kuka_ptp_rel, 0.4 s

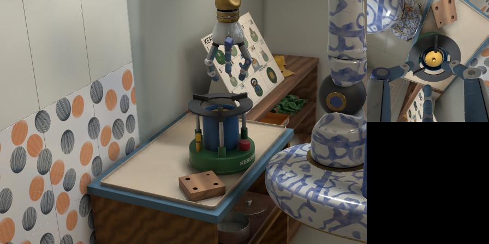R joints -1 -4 -10 117 -2 66 -4, 387 -60 1079, 3 -2 -100, 100 -7 3, 62, tips 0 -39 146, 34 20 146, -34 19 146. Torso joints 521. Base. Camera -292 1380 1610, 46 -80 -39, -88 -48 -6

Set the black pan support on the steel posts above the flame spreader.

PTP_REL {A1 0.01, A2 -2.15, A3 0.13, A4 1.10, A5 -0.36, A6 1.00, A7 0.24}
GRIP(63.1)
